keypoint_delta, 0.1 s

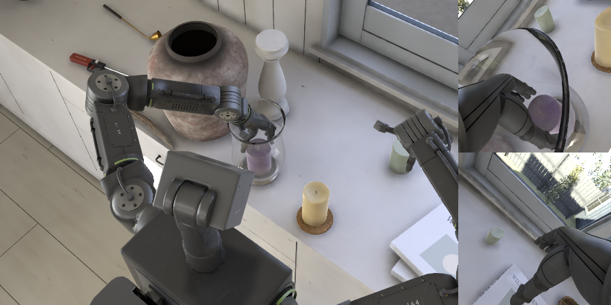R 334 1028 723, 0 100 0, 65 0 76, 81, tips 13 -10 103, 18 89 104, 3 90 105, -11 90 102, -24 88 86. L -19 1260 940, -13 98 -13, -86 -18 -48, 74, tips 13 4 105, 18 -82 106, 3 -83 105, -11 -83 102, -23 -82 89. Camera 2200, -6 81 59, 100 8 0

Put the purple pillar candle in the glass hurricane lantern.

R500500500500500500500500500 L498459498503500502495499498t500500500i500496498m500499500r500500500l500500500
